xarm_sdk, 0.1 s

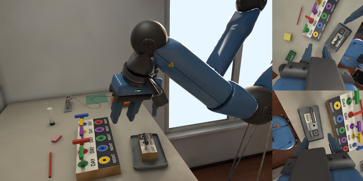R 583 -8 138, 19 21 -96, 98 -7 18, 68. L 665 152 206, 27 -33 -90, -92 -36 -15, 37. Camera 689 656 450, -12 -94 -33, -99 14 -4
right.set_servo_cartesian([582.9, -7.8, 137.8, 169.2, -12.5, 88.3])
right.set_gripper_position(611)
left.set_servo_cartesian([664.5, 152.0, 206.1, -170.8, -23.8, -72.3])
left.set_gripper_position(337)

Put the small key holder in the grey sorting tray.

finish()
